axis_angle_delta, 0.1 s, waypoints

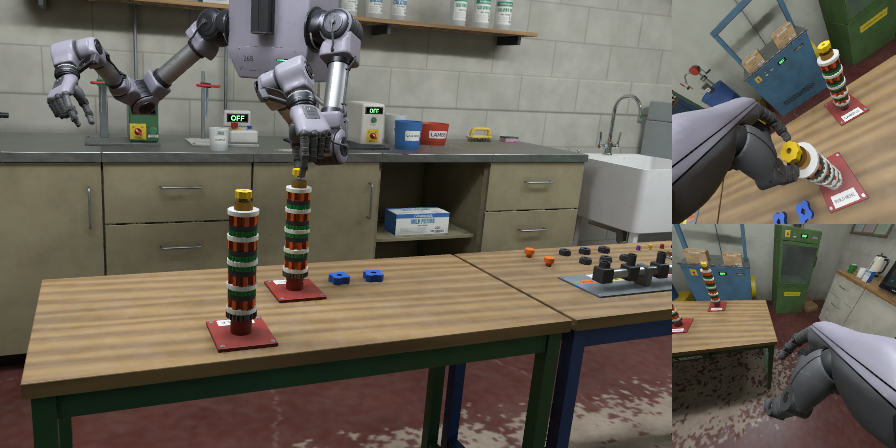R 483 -317 323, -18 42 -89, 95 31 -5, 40, tips 15 9 124, 24 84 126, 5 43 74, -11 40 66, -27 38 59. L 501 394 284, 1 -1 -100, -60 -80 0, 21, tips 15 -21 124, 23 -72 126, 5 -43 74, -11 -40 66, -27 -38 59. Base. Camera 1645 1095 493, -86 -46 -24, -48 88 6

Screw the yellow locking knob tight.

right position: 0.0 0.0 0.0; rotation: 0.99 0.00 0.16 0.1; gripper: 3.9; thumb: 0.0 0.0 0.0; index: -0.1 0.0 0.0; middle: 0.0 0.0 -0.1; ring: 0.0 0.0 0.0; little: 0.0 0.0 0.0
left position: 0.0 -0.2 0.0; rotation: 0.02 0.04 1.00 15.3; gripper: 2.2; thumb: 0.1 0.0 0.0; index: 0.0 0.1 0.0; middle: 0.0 0.0 -0.1; ring: 0.0 0.0 -0.1; little: 0.0 0.0 0.0
base: 0.0 0.0 0.0
